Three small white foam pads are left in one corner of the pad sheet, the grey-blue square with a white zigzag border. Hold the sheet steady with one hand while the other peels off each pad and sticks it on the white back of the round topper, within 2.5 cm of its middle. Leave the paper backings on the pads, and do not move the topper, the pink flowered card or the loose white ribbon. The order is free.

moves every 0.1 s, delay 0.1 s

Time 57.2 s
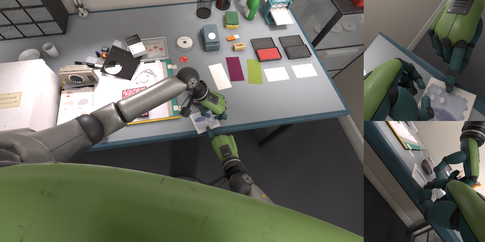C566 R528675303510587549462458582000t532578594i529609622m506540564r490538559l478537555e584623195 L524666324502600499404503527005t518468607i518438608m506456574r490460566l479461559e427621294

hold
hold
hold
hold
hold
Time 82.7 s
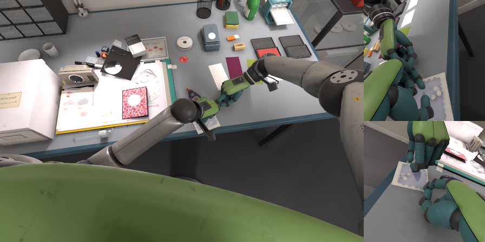C566 R540672340488594468402485491000t532578594i529609622m506540564r490538559l478537555e576579298 L519665321503600501421503438004t517467606i518439607m507456574r490460566l479461560e426632264

R500500500
hold
hold
R500500500
hold
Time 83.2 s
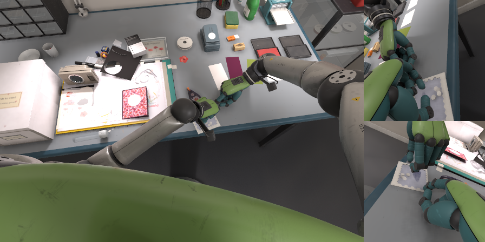C566 R539672340488594468402485491000t532578594i529609622m506540564r490538559l478537555e576579298 L519665321503600501421503438004t517467606i518439607m507456574r490460566l479461560e426632264

hold
hold
hold
hold
hold
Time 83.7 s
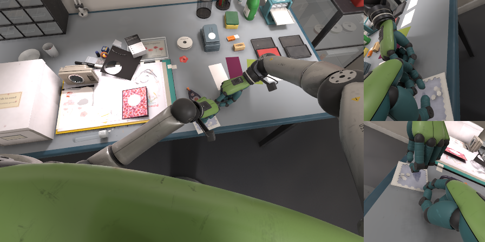C566 R539672340488594468402485491000t532578594i529609622m506540564r490538559l478537555e576579298 L519665321503600501421503438004t517467606i518439607m507456574r490460566l479461560e426632264

hold
hold
hold
hold
hold
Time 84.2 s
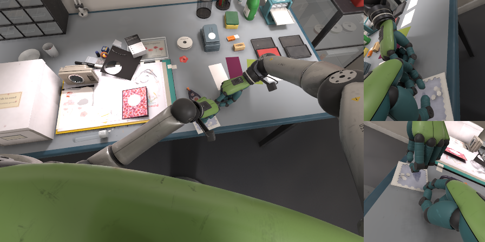C566 R539672340488594468402485491000t532578594i529609622m506540564r490538559l478537555e576579298 L519665321503600501421503438004t517467606i518439607m507456574r490460566l479461560e426632264

hold
hold
hold
hold
hold
